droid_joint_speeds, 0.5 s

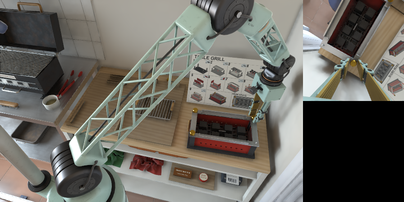R joints 39 47 90 0 43 -162, 696 -538 144, 0 0 -100, 83 55 0, 35. Torso joints 153. Base. Camera -176 -402 1054, 61 32 -72, 41 -91 -5

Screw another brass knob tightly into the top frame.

[0.00, 0.00, 0.00, 0.00, 0.00, -0.07, 1.00, 0.000, 0.000, 0.000, 0.000]
